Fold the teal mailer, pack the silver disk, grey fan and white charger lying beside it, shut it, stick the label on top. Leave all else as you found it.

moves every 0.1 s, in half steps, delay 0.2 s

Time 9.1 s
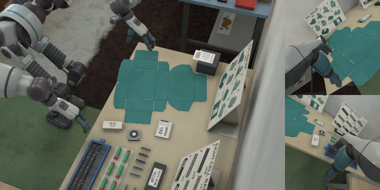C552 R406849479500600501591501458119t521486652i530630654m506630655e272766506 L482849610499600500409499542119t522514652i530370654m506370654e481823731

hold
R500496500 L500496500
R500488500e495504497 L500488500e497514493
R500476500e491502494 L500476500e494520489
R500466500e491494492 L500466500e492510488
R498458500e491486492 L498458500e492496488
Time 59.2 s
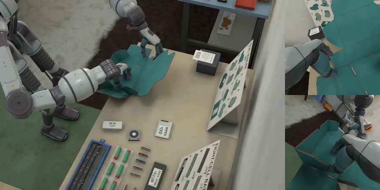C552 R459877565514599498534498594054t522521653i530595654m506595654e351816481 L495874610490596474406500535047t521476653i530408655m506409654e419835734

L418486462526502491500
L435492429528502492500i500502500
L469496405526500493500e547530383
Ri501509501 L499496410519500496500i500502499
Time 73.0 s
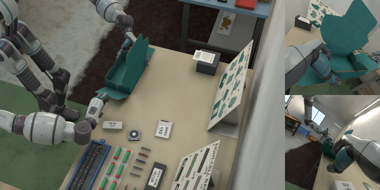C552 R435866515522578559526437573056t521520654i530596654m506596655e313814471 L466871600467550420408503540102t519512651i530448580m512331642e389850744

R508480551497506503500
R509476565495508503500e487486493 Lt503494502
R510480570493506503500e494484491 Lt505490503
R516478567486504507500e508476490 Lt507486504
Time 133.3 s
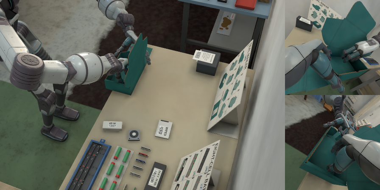C552 R461870567514599496534499594055t522520654i530596654m506595655e376757479 L467870602467549420408503540119t527531645i530448580m507323638e394843749

Lt499502499
hold
hold
hold
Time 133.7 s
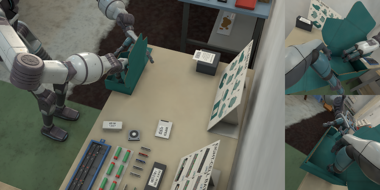C552 R461870567514599496534499594055t522520654i530596654m506595655e376757479 L467870602467549420408502540119t524534643i530448580m506311626e394843749

hold
hold
L498500500
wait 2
Rt500501500m500499500 L501498506502500498500
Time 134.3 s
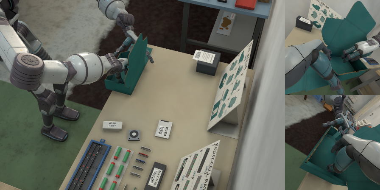C552 R461870567514599496534499594055t522520654i530596654m506595655e376757479 L467870602467549420408502540119t523534643i530448580m506311626e394843749

Rt500504500i500496500m500496500 L507490532
Rt500508500i500493500m500492500 L514482558505498495500
R500506502t500510500i500490500m500490500 L513482556514494491500
R499512504t500511500i500490500m500494500 L502486539521490486500
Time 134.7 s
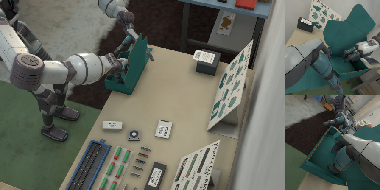C552 R461870567514599496534499594050t522523654i530594654m506593655e376757479 L468868606467551420408503540119t523534643i530448580m506311626e394841751

R500514502t500504500i500495500m500494500 L496488528525488481500
R500514502t500504500i500496500 L495490525525488479500
R498514502t500507498i500496499m500496499 L494490527527490481500
R497516503500498500500t500501500i500499500m500499500 L494490529527490481500
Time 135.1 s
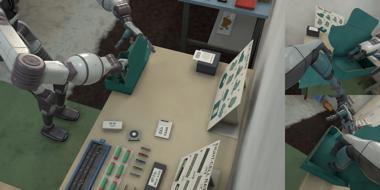C552 R461872568514599496534499594030t522533654i530584654m506583655e377758479 L469866616480566427406508534119t523534643i530448580m506311626e391836758

R500528502t500503499i500498499m500498499 L494490529527488481500
R500542500t500498500i500500501m500501500e510522508 L492492527527488481500
R502530498t500499500m500501500e510512508 L493492525527488481500
Ri500503501m500501500e505510503 L495494525524490483500
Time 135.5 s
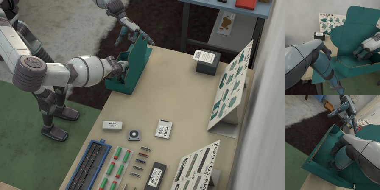C552 R461877569514599496533499594024t522536653i530580653m506581654e378761480 L469864623496580440405516528119t523534643i530448580m506311626e385839759

R499526496t500505499i500502500m500498499 L499500514517494489500
Rt501509498i500499499m500496499 L503500503
Rt501511498i500497500
Rt501513497i500495499m500497499
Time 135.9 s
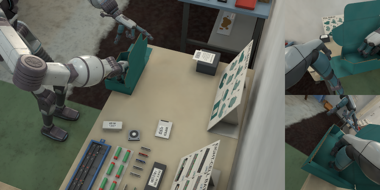C552 R461877569514599496534499594024t521535652i530579653m506580654e378761481 L468863627508587452406522525119t523534643i530448580m506311626e381841759

hold
Rt500502500i500499501m501500500
Rt499488503i500506503m500504502 L503500495
R498522489i501507504 L505500495
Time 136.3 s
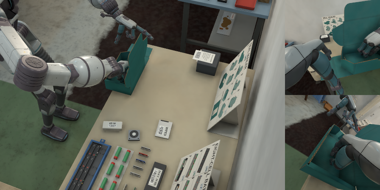C552 R461877570514599497533498594008t522548650i529576652m506577653e378762481 L468863628508588452406522525119t524534643i530448580m506311626e381841758

Rt500488503i501508503 L505500495
Rt500490502i501508503
Rt500491502i501508503
Ri501509503
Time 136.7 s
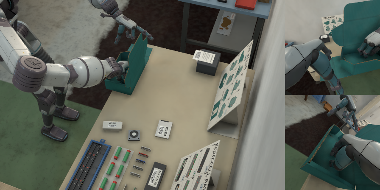C552 R461877569514599498533497594020t521539652i530577654m506581655e378762480 L468863627508588452406522525119t524534643i530448580m506311626e382842758

Rt500491502i500510503 L505502495504500499500t498477509i500505528m500550527
Ri500511502 L511506488515500499500t498474510i500483563m500566528
Rt501492501i500512502 L514508481525500499500t499474508i500452568m500557518
L514508483522500501500t500484503m500527503
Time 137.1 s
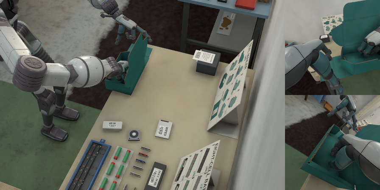C552 R461877569514599497533498594023t521536653i530577654m506581655e378762480 L468863627508589455406522526105t522523648i530455598m506340647e382842757

Ri501512503 L510504492512500501500t500488501m500511501
Ri501513503 L504502499t500490500m500508500
Rt502492502 Lt500491499m500509500
Ri500514503 Lt500491500m500510500
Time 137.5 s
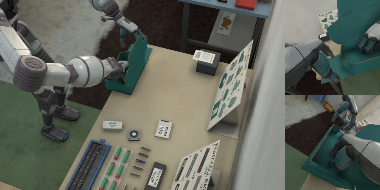C552 R461877569514599497533498594025t521535653i530578654m506581655e378762480 L470865625509594466406519528085t522499654i530405654m506382655e389844751

Lt500491500m500511500
R504504499500500500500i500514503 Lt500490500m500511500
Ri501515503 Lt500491500m500511500
Rt500499500 Lt500499500i500502500m499500500
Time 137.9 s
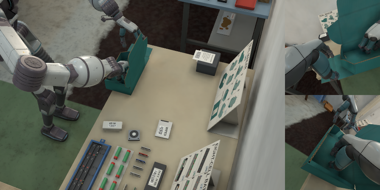C552 R461877569514599497533498594026t521534654i530580654m506581655e378762480 L470865625509594466406519528067t522488654i530404655m506395655e389844751

Rt499505499i500505500 Lt500499500m500499500
Rt499506499i500503500 Lt500499500i500502500m500499500
R498512500i500501500 L500504500502500500500t500492499i500505499m500503499
R498524500498502502500i500500499 L503508497506500499500t500499500i500498500m500502500
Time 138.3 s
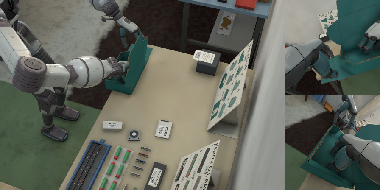C552 R461876568514599498533498594033t522531654i530589656m506581655e377762480 L470865624508594466406519528060t522483654i530406655m506400655e389844751

R497536497i500499500 L504510491513500499500t499500500m500503500
R495536495i500498500 L509512486520500500500
Rt501501500i500497500 L514514481527500500500m500502500
R497536493t501502500i501496500 L517512477527502500500
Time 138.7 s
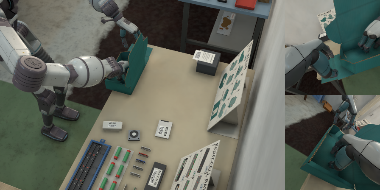C552 R461877569514599497534498594030t521533654i529587655m506581655e378762480 L470866624509596472406518529056t521480653i530405654m506403654e391845749

Ri501495500 L517512477527502500500
Rt502502500i501494500 L519516477523500499500
Rt502503499i501493499 L517516477516500499500
Ri501492499 L511508486510500500500
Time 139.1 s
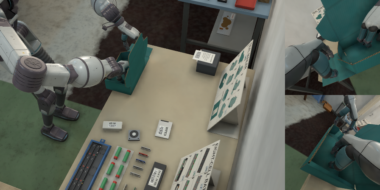C552 R461877569514599498534497594030t520533654i529587655m506581655e378763480 L473869621510599491406512533055t521480653i530404655m506404654e400847739

R497536493495498503500i501491499 L508502493
Rt502505499
R496536491t502504500i501490499
hold
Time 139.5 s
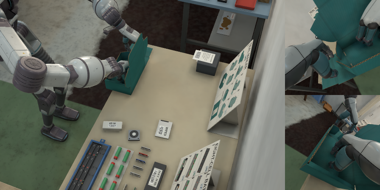C552 R462877570514599498534497594028t521534653i529584655m506581655e378763480 L475870619510599497406511534055t521480653i530404655m506404654e404849733

Ri501491499
R494536489493500503500i501490498 L502504498
Ri501489498 L504504499
hold
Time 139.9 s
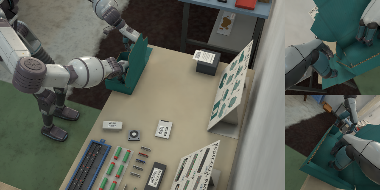C552 R462877570514599499534496594026t521536653i530584655m506581655e377764480 L475870619510599497406511534055t521480653i530404655m506404654e404849733

Rt502500500i501488497
hold
Ri500487497 L503502497
L495504476
Rt502499501 L486504450
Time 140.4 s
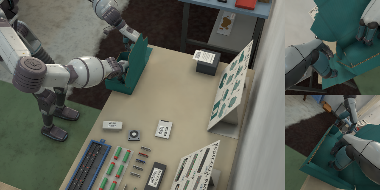C552 R462877570514599498534497594025t522536653i530583655m506581655e377764480 L475870619510599497406511534055t521480653i530404655m506404654e404849733

Rt502499501i500490498 L480504432e512524441
L480504428e513522437
Rt502498500 L482504433e511522439
Ri500491498 L480504439t502500500e506520444
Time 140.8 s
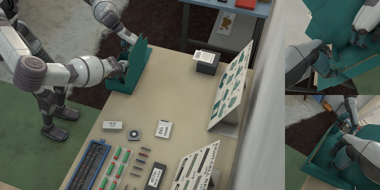C552 R461877570514599497534498594024t521536653i530580654m506581655e378763480 L472871611510599496406511534055t521480653i530404655m506404654e405852726

Ri500496499 L482504439e506520444
Rt503497501i501500500 L484504441t504501500e505518446
Ri500502501 L488504459t503501500e502512462
Rt503497502i500503501
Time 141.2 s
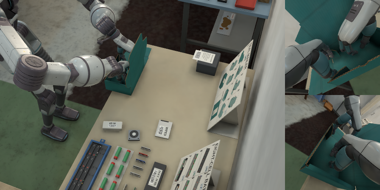C552 R461877569513599496534499594021t520536652i530573653m506581655e379762481 L467871598510599496406511534054t520479653i530404655m506404654e407856714

Ri500504502 L512502519
Rt503496502i500506502 L525502556
Rt503495502i500506502 L532502580t499501500
Rt503494502i500508502 L531502584e492468584
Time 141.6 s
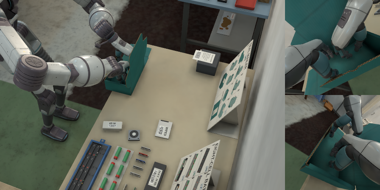C552 R461877569513599496534499594020t521537653i530574653m506581655e379761481 L466871594510599497406511534054t523479653i530404655m506405654e407858710

Rt504493502i500509503 L521496582
Ri500510503 L509490584t499500500
Rt504492502i500512503 L495486583
Rt504491502i500513503 L485482579
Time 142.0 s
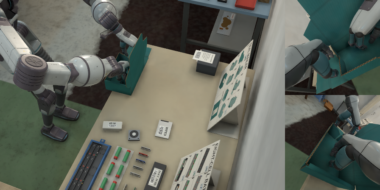C552 R461877569513599495534500594020t521538653i530575653m506581655e379761481 L471870612510599497406511534055t522480653i530404655m506404654e405851727

Ri500514503 L484488564498496498500
Rt504490502i500515503 L488498545493492492500
R499534496t504489502i500517503 L492504529492486488500e457496538
Rt505489502i500518504 L493506523491484484500e453504529
